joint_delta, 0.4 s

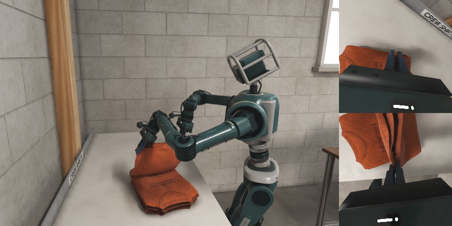R joints 94 -4 -88 94 80 -92 57, 386 118 1074, 24 2 -97, 63 -77 14, 5. L joints 68 46 -65 102 45 -94 91, 565 272 1049, 49 25 -84, 65 -75 15, 9. Torso joints 466. Base. Camera 17 1315 1527, 33 -92 -23, -94 -34 0

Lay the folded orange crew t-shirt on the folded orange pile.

R488447468483476496534495 L452552508546484553525499 B500500500
